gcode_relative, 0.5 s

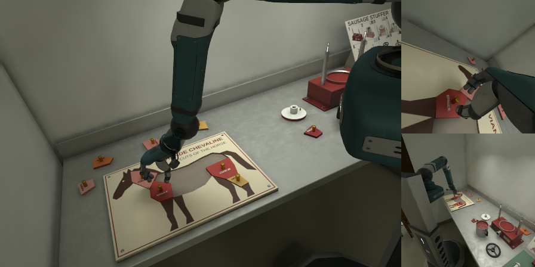R 624 153 68, 5 0 -100, 97 25 5, 40, tips 15 20 124, 23 75 125, 7 74 125. Base. Camera 132 556 637, 49 -66 -57, -85 -51 -14

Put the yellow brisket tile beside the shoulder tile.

G91 G1 X16.5 Y-100.0 Z23.5 A18.6 B-20.9 C-21.8 S39.6
